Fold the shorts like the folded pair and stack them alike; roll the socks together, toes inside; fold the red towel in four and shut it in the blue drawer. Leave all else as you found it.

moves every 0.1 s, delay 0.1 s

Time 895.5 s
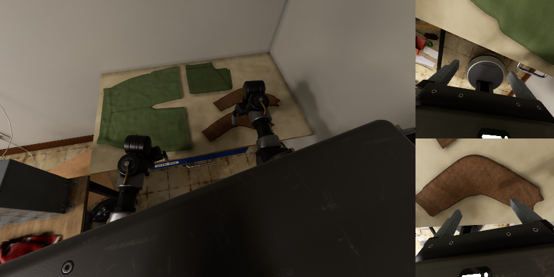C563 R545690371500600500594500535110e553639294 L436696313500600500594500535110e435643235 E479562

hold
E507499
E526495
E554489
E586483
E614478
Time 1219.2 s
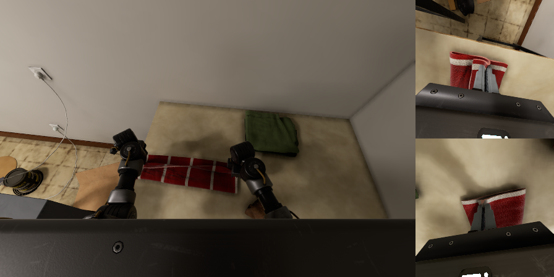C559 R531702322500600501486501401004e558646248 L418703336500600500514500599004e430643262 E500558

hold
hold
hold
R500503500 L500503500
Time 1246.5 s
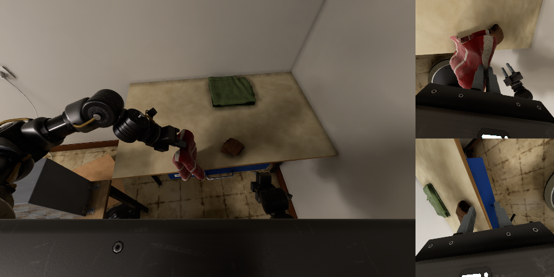C559 R551692311501579561499561421042e602638226 L475645328554582518584447488008e379596300 E500558

R468527500504492500496e483507504
R468528501503495500500e475510504
R469527503503498500500e470511505
R470526506503499501500e469510507
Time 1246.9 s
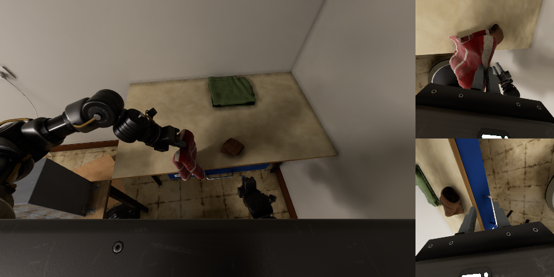C559 R536705311494575566507566425038e591643229 L475645328554582518584447488008e379596300 E500558

R471525508503499501500e469509509
R474524509503499500500e470507510
R477521509502500500497e471506511
R480519510502500501500
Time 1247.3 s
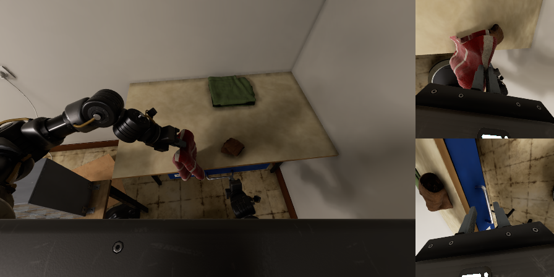C559 R526715314493572569508569428038e581645232 L475645328554582518584447488008e379596300 E500558

R482517509502499501497
R489510505
R495504501500500500500
hold
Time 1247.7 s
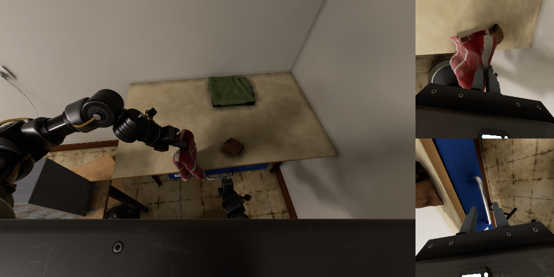C559 R519721318492570571508571430035e572647235 L475645328554582518584447488008e379596300 E500558

R501500500
hold
hold
hold
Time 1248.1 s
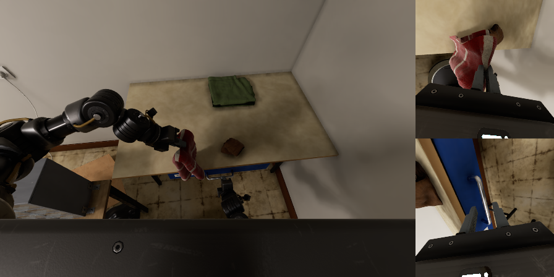C559 R518721318492571570507571430035e571647236 L475645328554582518584447488008e379596300 E500558

hold
hold
hold
R500503503
R499507507
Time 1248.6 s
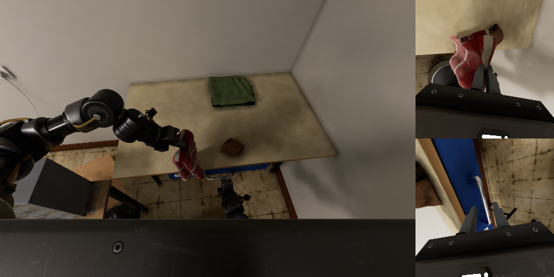C559 R518722318492571570507571430035e571647236 L475645328554582518584447488008e379596300 E500558

R498509510
R498510511
R498511512
R498511511
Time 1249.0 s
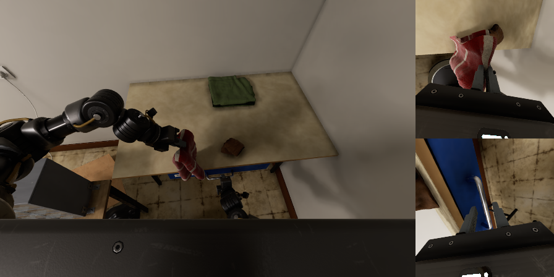C559 R518726322492571570507571430035e569647239 L475645328554582518584447488008e379596300 E500558

R497510510
R499508509
R499505505
hold
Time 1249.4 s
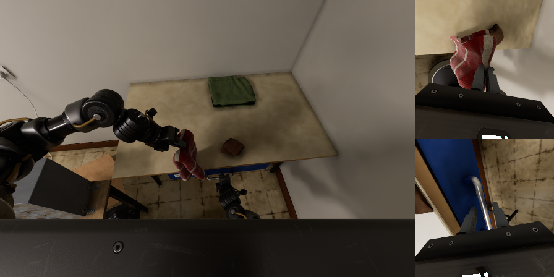C559 R517729326492571570507571430035e564647243 L475645328554582518584447488008e379596300 E500558

hold
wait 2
R500500500500500500482
hold
hold
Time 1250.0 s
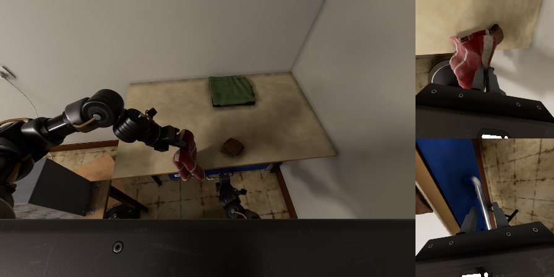C559 R517730326492571570507571430035e564647243 L475645328554582518584447488008e379596300 E500558

hold
R500499500500500500483
hold
hold
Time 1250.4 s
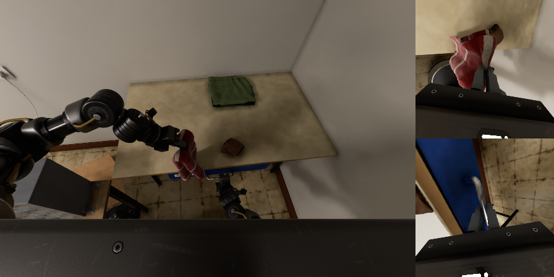C559 R517730327492571570508571430012e564647244 L475645328554582518584447488008e379596300 E500558

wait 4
R501500494
R502500488
R502500482e507500490
R503500478
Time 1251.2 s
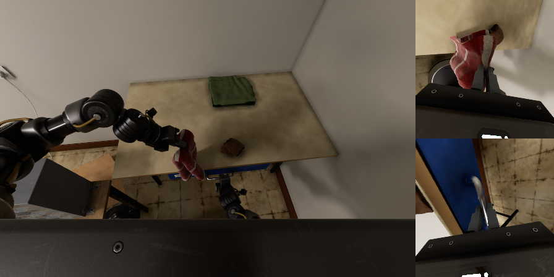C559 R517729325492570571508571430012e564647242 L475645328554582518584447488008e379596300 E500558

R503500476
R503500475
R503500475
R503500475
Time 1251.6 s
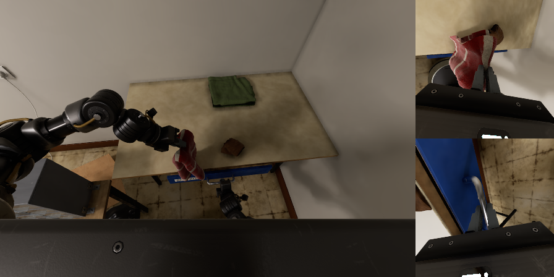C559 R518730319492570571508571430012e566647238 L475645328554582518584447488008e379596300 E500558

R503500474
R504500472
R504500471e508499483
R504500471e508499484
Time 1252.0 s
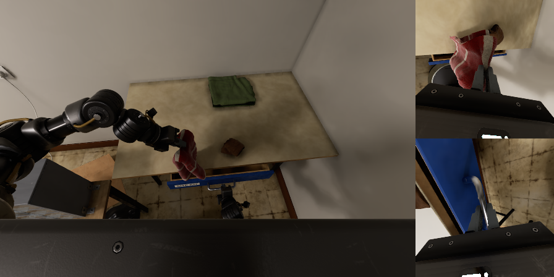C559 R519730311492570571508571430012e568647231 L475645328554582518584447488008e379596300 E500558

R504500471e507499483
R504500470e506499481
R504500470e506498481
R504500470e506498482
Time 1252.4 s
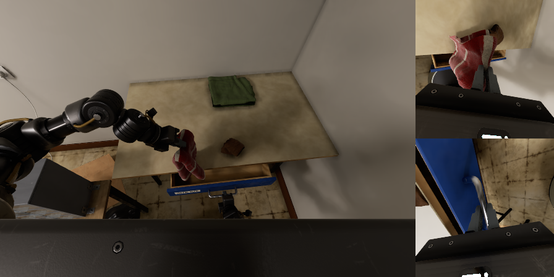C559 R520730301492570571508571430012e571646226 L475645328554582518584447488008e379596300 E500558

R504500470
R504500471
R504500473
R504500474
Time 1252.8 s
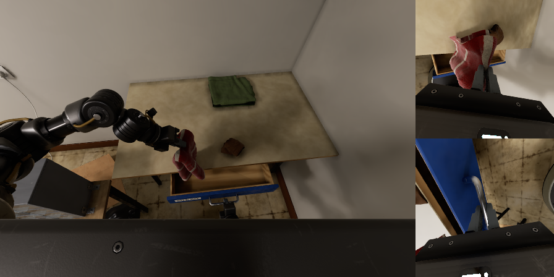C559 R521729292492570571508571430012e572646220 L475645328554582518584447488008e379596300 E500558

R504500474
R504500475
R504500476
R503500477
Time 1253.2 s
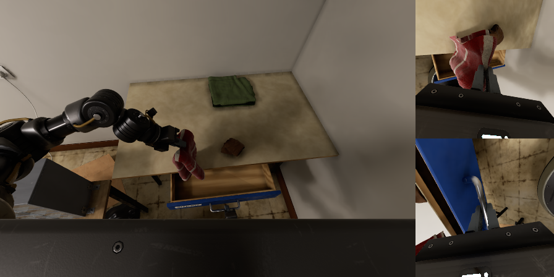C559 R521729285492570571508571430012e573645215 L475645328554582518584447488008e379596300 E500558

R503500478e504497490
R503500479e504497492
R503500484
hold
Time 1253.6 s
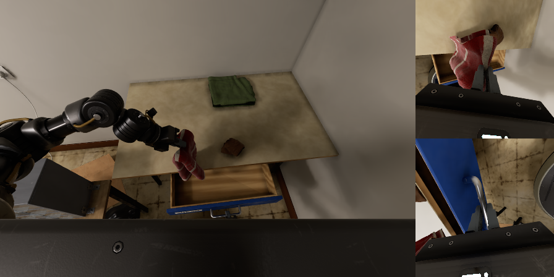C559 R522730279492570571508571430012e574644212 L475645328554582518584447488008e379596300 E500558

hold
hold
R502500491
R502500489
R502500488
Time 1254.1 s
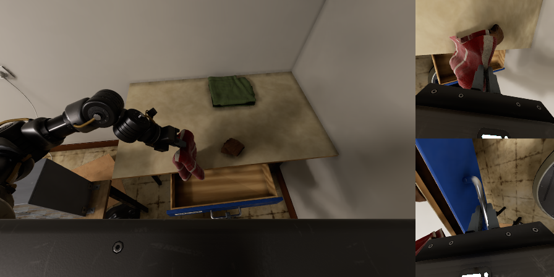C559 R522730278492570571508571430012e574644211 L475645328554582518584447488008e379596300 E500558

R502500488
hold
R502500491
hold
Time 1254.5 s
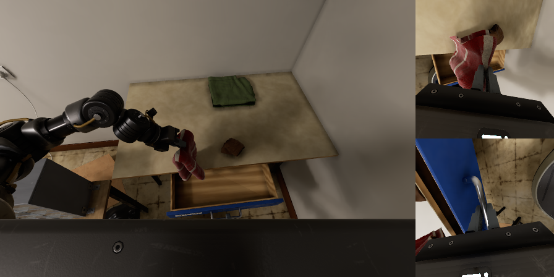C559 R522730276492570571508571430012e574643210 L475645328554582518584447488008e379596300 E500558

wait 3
R503500486
R503500480
R503500482
hold
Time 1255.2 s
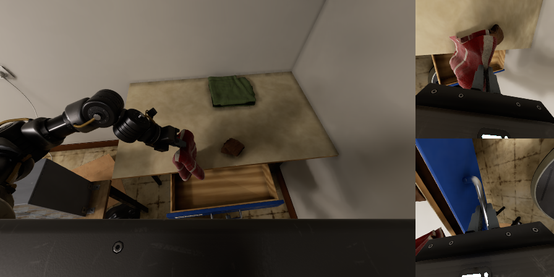C559 R523730273492570571508571430012e574643208 L475645328554582518584447488008e379596300 E500558

R502500492
hold
hold
hold
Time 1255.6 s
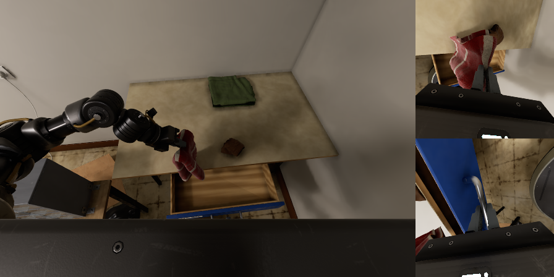C559 R523730272492570571508571430012e574643208 L475645328554582518584447488008e379596300 E500558

R503500486
R503500480
R503500481
hold
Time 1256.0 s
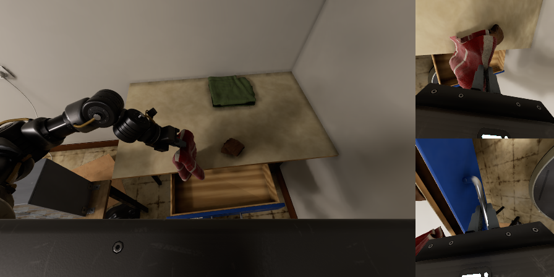C559 R523730270492570571508572431012e574642206 L475645328554582518584447488008e379596300 E500558

hold
hold
hold
R503500487
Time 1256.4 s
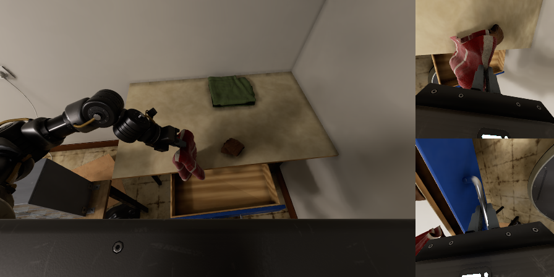C559 R523730269492570571508571430012e574642205 L475645328554582518584447488008e379596300 E500558

R503500481
R503500482
hold
R502500492
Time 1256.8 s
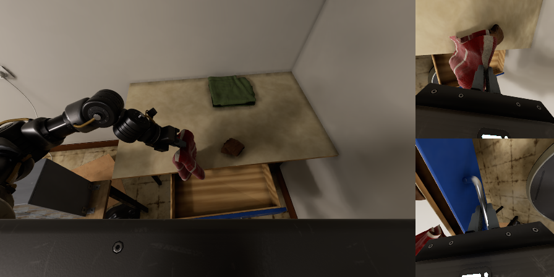C559 R523730266492570571508572431012e574641203 L475645328554582518584447488008e379596300 E500558

hold
hold
hold
Re503500501
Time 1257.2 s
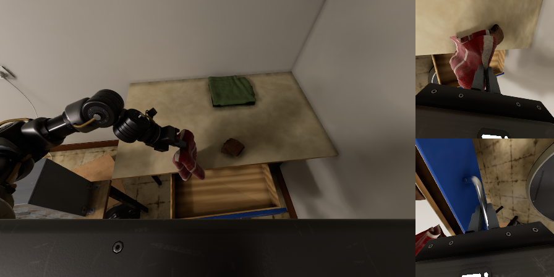C559 R523730265492570571508571430012e574641203 L475645328554582518584447488008e379596300 E500558

Re505502507
Re506503512
Re506504514
Re506504515
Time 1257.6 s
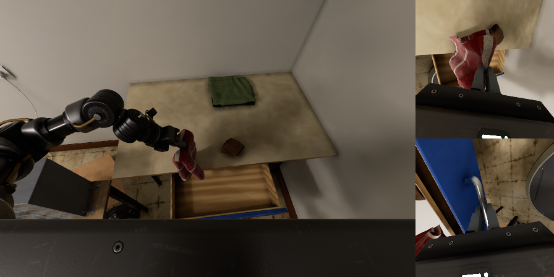C559 R523730265492570571508571430012e575642207 L475645328554582518584447488008e379596300 E500558

R502500490e505502510
R503500484e503500500
R503500482
R503500485
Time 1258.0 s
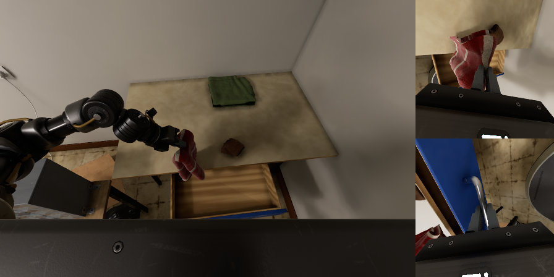C559 R524730264493570571507571430012e577643211 L475645328554582518584447488008e379596300 E500558

hold
hold
hold
hold
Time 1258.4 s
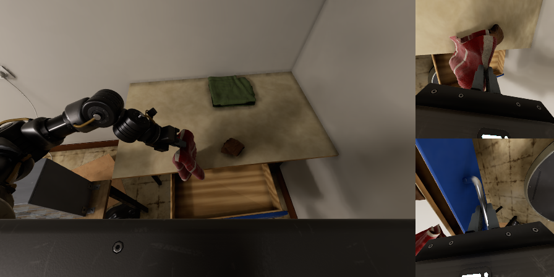C559 R524730262492570571508571430012e577643210 L475645328554582518584447488008e379596300 E500558

hold
hold
hold
hold
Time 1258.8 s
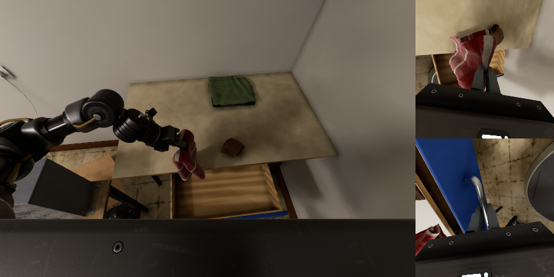C559 R524730262492570571508571430012e577643210 L475645328554582518584447488008e379596300 E500558

hold
hold
hold
hold
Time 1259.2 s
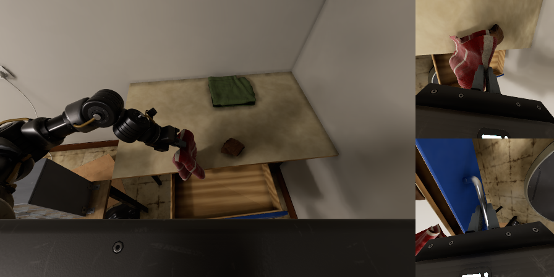C559 R524730262492570571508571430012e577643210 L475645328554582518584447488008e379596300 E500558

hold
hold
hold
hold
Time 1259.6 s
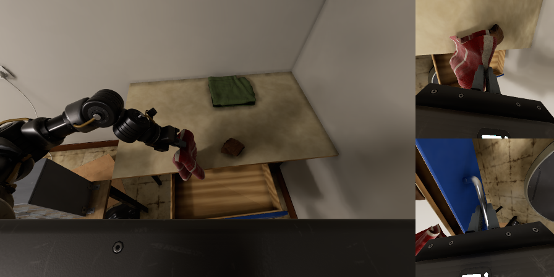C559 R524730262492570571508571430012e577643210 L475645328554582518584447488008e379596300 E500558

hold
hold
hold
hold
hold
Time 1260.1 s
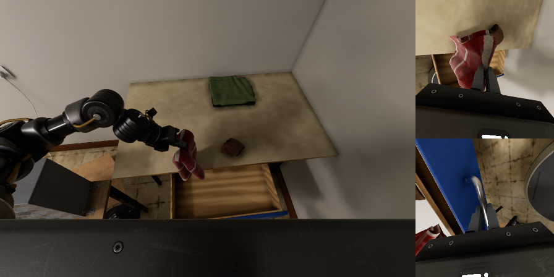C559 R524730262492570571508571430012e577643210 L475645328554582518584447488008e379596300 E500558

hold
L509500493500498498500
R502500494 L517500488500496497500
R501500495 L522501485499495496500
R501500496 L524502485499495496500
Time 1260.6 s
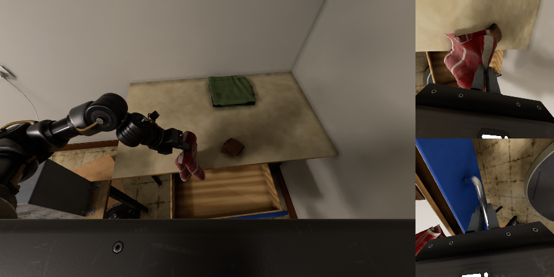C559 R524730262492570571508571430012e577643210 L480645325556581520583445492008e381598300 E500558

L524503485499494496500
R501500497 L525503485499494495500
R501500498 L526503486499493495500
L527504487499493495500
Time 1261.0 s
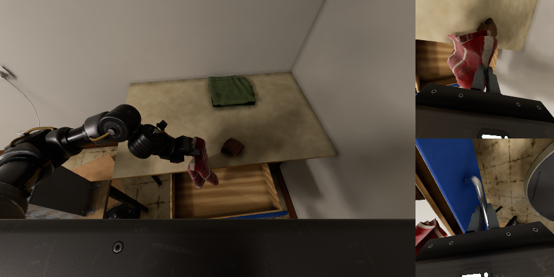C559 R524730262492570571508571430012e577643211 L489647319558578523580440500008e387604300 E500558

L530506487499494496500
L531507489499495497500
L532508489499497499500
L533510489
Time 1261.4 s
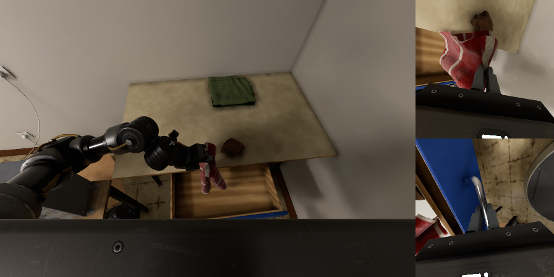C559 R524730262492570571508571430012e577643211 L502649315560575527577436507008e398612300 E500558

L535512490500499502500
L535513491500499502500
L536514492500500502500e538509502
L535515493500500502500
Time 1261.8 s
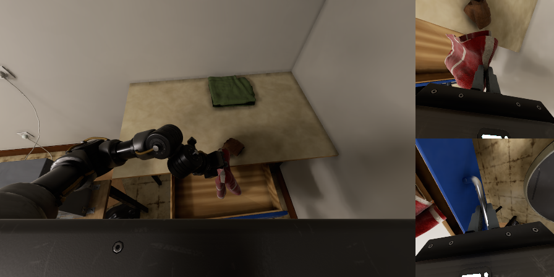C559 R524730262492570571508571430012e577643211 L516655311558577527578439508008e413618301 E500558

L535515494500500502500
L534514496499500502500e535513490
L533513497e534517482
L531513498500499502500e533519478
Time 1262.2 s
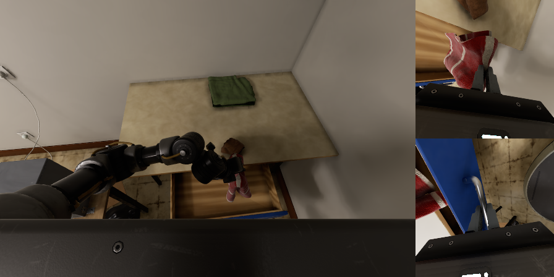C559 R524729262492570571508571430012e577643211 L531661309555579526581441508008e428622299 E500558

L529513498e530511483
L528511499500500502500
L527511500
L526510501500500502500
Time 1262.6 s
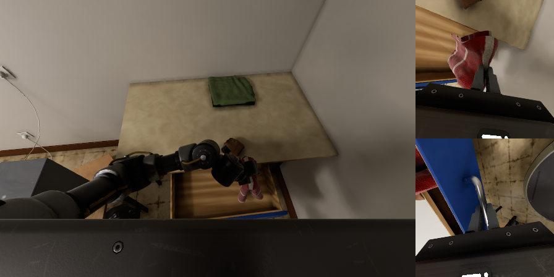C559 R524730262492570571508571430012e577643211 L543666308553581526582444508008e441627293 E500558

L524510501
L523509501500500502500
L522510502e523493502
L521508502500500501500e522492503
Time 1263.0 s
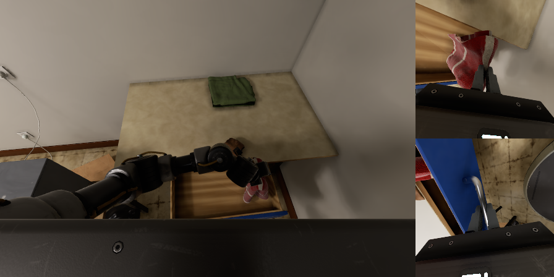C559 R524730262492570571508571430012e577643211 L553671309551582526584446508008e450625293 E500558

L513505502
hold
hold
hold
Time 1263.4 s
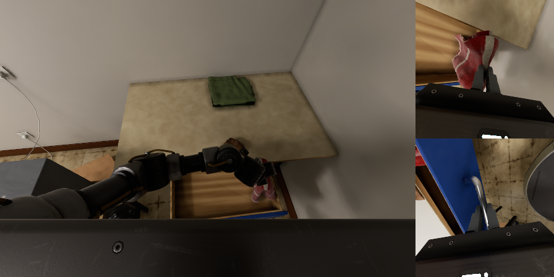C559 R524729262492570571508571430012e577643211 L557673309550582526584446508008e456623294 E500558

L499500499500500501500
L500500499
hold
hold
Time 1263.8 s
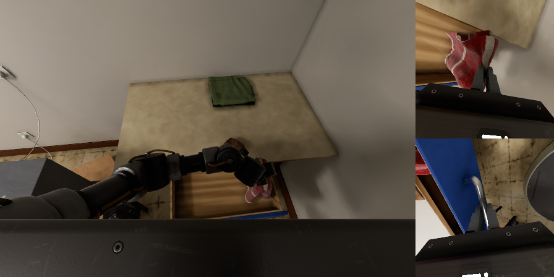C559 R524729262492570571508571430012e577643211 L557673309550583526584447508008e456623294 E500558

hold
hold
hold
hold
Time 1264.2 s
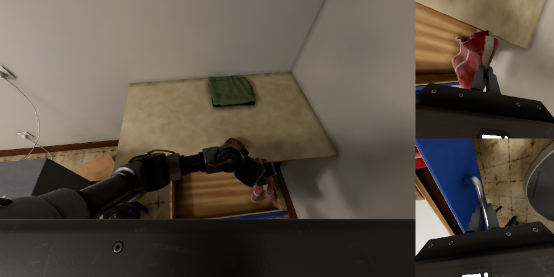C559 R524729262492570571508571430012e577643211 L557673309550583526584447508008e456623294 E500558

hold
hold
hold
hold
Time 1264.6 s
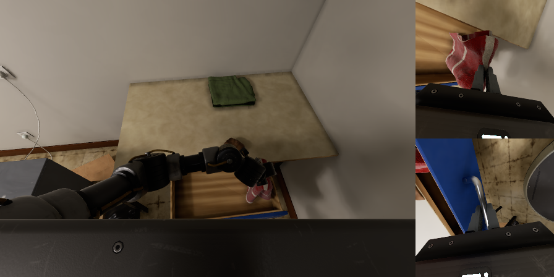C559 R524729262492570571508571430012e577643211 L557673309550583526584447508008e456623294 E500558

L494504499500499501500
L488508499
L484510498499500501500
L484510498499500502500
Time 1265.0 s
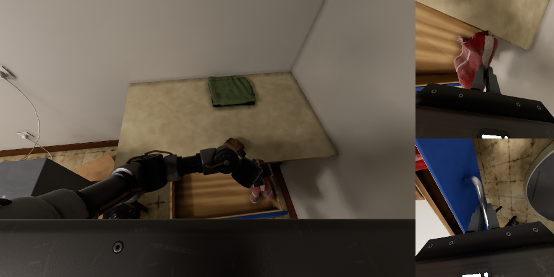C559 R524729262492570571508571430012e577643211 L554675309549583527585447509008e454624293 E500558

L483511498
L483511497500500502500e485502501
L482511498
L481511498500500502500
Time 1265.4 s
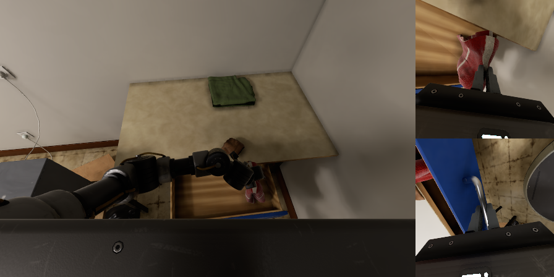C559 R524730262492570571508571430012e577643211 L547679308547584526586449509008e448626293 E500558

L479512498
L477513498
L477513497500500501500
L476513497500500502500e479502500
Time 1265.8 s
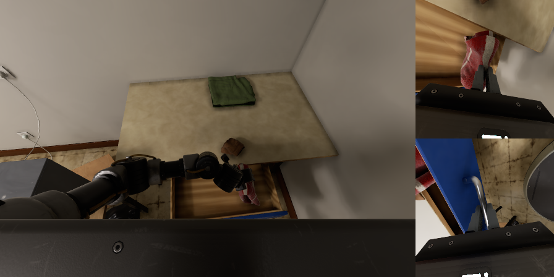C559 R524730262492571570508571430012e577643211 L538685308546585526587451509008e440628292 E500558

L476514497e479500500
L475515498499500502500e478501499
L475516497499500502500e479501497
L475516497500500502500e480501497
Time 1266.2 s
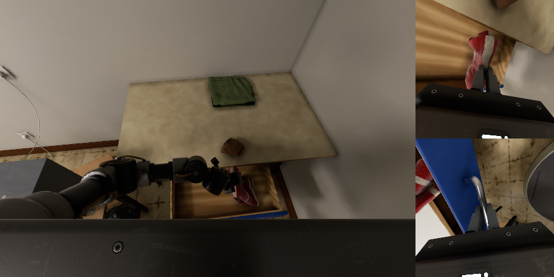C559 R524730262492571570508571430012e577643211 L528691307544586525588453509008e431628292 E500558

L476516497500500502500e480501497
L477518497e481501496
L478518498500500502500e483501496
L478517498e484500496
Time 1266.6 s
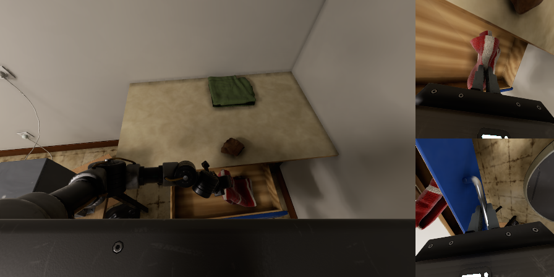C559 R524730262492571570508571430012e577643211 L518698306542587525589455509008e423629291 E500558

L479517498500500502500e485500496
L481517498e487500496
L482516498
L483515498500500502500
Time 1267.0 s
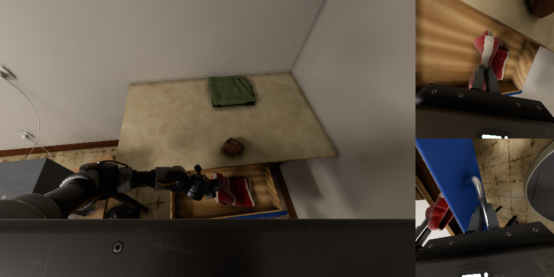C559 R524730262492571570508571430012e577643211 L509705305540588525589456509007e417629289 E500558

L484515498
L485515498
L486514498500500501500
L487514498500500502500
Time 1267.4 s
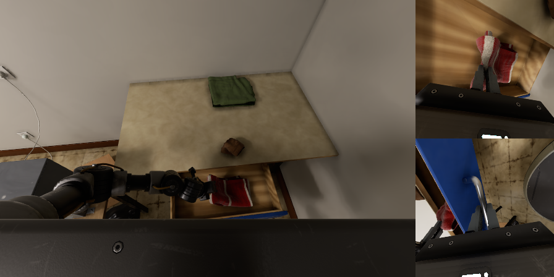C559 R524730262492571570508571430012e577643211 L503711304539589525590458509007e412629287 E500558

L487514499
L489512499e496499499
L492507499
R501500499
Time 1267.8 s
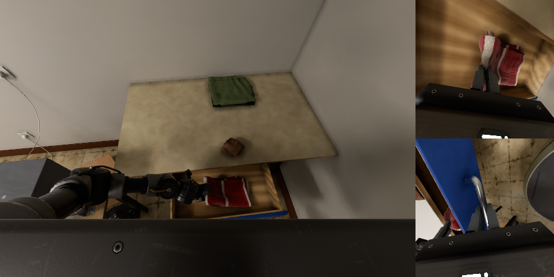C559 R524730262492571570508571430012e577643211 L498717304538589525591459509007e410630285 E500558

hold
hold
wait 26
L497504500
L494507500
